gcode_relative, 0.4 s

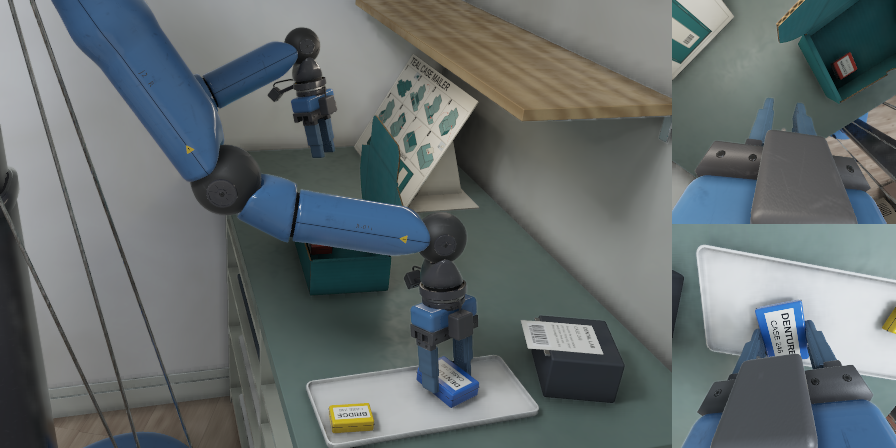R 582 -380 27, 8 -21 -97, -93 -36 0, 57. L 528 239 162, 19 -19 -96, -74 -67 -2, 30. Base. Camera 159 -1195 735, 24 86 -45, 97 -25 5

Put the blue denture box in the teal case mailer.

T1 G91 G1 X-1.9 Y6.1 Z37.2 A0.0 B0.1 C2.1 S53.0
